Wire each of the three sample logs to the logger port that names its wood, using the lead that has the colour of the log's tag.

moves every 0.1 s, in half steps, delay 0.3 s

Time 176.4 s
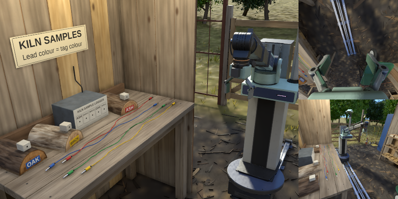C522 R591615529500600499569499428096e603566550

hold
B502500500
B507500500
B514500500
B522500500
B530500500
B536500500
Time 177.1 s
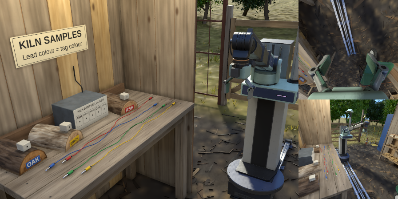C522 R589615527500600499569499428096e601566548

B542500500
B547500500
B553501500
B558501500
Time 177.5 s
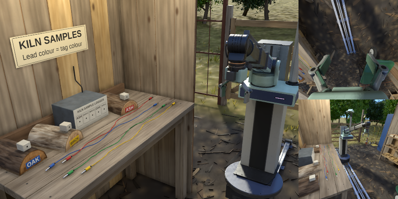C522 R581615514500600499569499428096e592566535

B562500500
B565500500
B567500500
B569500500
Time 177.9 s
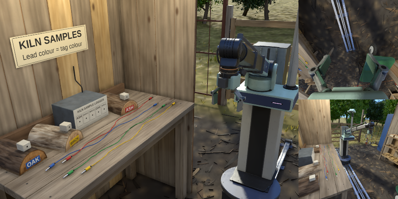C522 R567615493500600499569499428096e579566515

B571500500
B572500500
B572501500
B570501500
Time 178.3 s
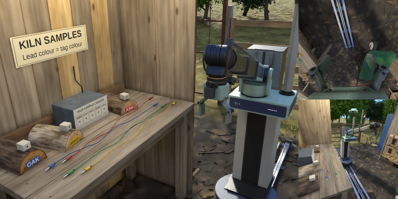C522 R550615468500600499569499428096e561566490

B568500500
B566500500
B563500500
B560500500
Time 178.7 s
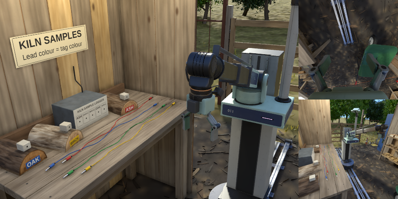C522 R532615442500600499569499428096e544566464

B555500500
B550500500
B544501500
B538501500
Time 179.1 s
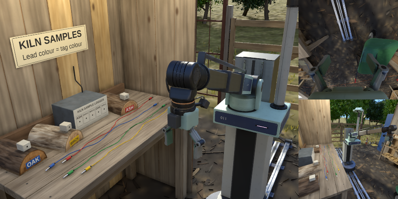C522 R517615421500600499569499428096e529566442

B532500500
B525499500
B518500500
B511501500
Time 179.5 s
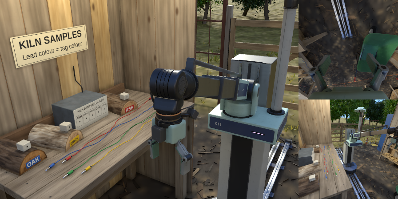C522 R508615406500600499569499428096e519566427

hold
hold
hold
hold
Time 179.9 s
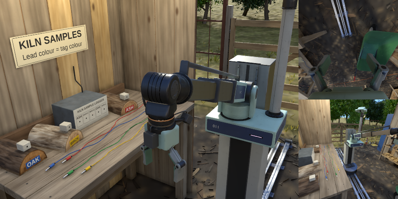C522 R505615401500600499569499428096e516566423

hold
hold
hold
R489506505500506500495
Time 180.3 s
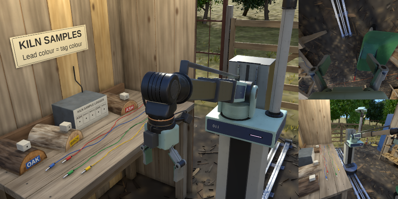C522 R505615402500600499569499428096e517566423

R473510513498512498491
R455520525496522496500
R440526535496528496487
R423532547494536497500
R414536554493542495496
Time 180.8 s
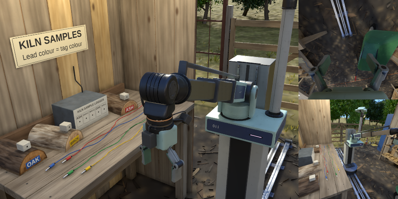C522 R502616403501600498566498425093e513568426

R408538561493544495500
R406540563493544493496
R409538567493544493500
R409538571493546495495
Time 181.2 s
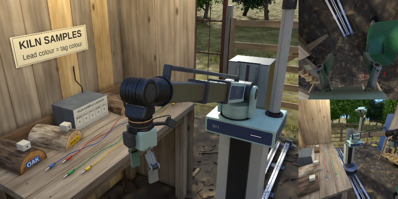C522 R489622412502600494547494412079e499573436

R410538575493546495500
R412538576493546495496
R412538578493544495500
R415536582493544493496
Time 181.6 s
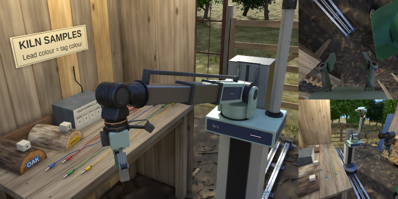C522 R472629424504599489520488403069e484580450

R417536586493544493500
R417538588493546493496
R420538592493546495500
R422536593493546495496
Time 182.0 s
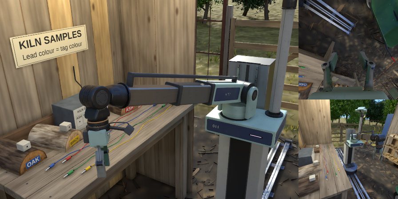C522 R457635438505598483492484402061e470586466

R424536597493544493500
R427536599493544493496
R427536601493544493500
R431534602493544493495
